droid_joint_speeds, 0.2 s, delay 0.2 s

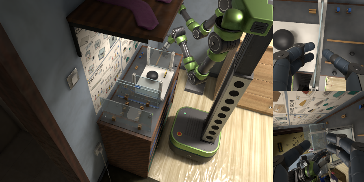R joints 40 23 89 112 -103 111, 560 -335 1177, 36 83 -42, -7 -43 -90, 30, tips 0 -24 145, 12 23 147, -12 23 146. L joints -46 10 116 8 -83 128, 463 -122 1048, 45 9 -89, 2 -100 -9, 15, tips 0 16 145, 12 -15 146, -12 -15 146. Torso joints 708. Base. Camera 183 1219 2105, 23 -60 -76, -93 -36 0

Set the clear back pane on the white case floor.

[-0.46, -0.20, 0.49, -0.49, 0.10, 0.16, 0.85, 0.000, 0.010, 0.005, 0.000, -0.008, 0.000, 0.000, -0.007, 0.000, 0.37, -0.07, 0.42, 0.01, -0.48, -0.41, 0.89, 0.000, 0.000, 0.000, 0.000, 0.000, 0.000, 0.000, 0.000, 0.000, 0.000, 0.000, 0.000, 0.00]
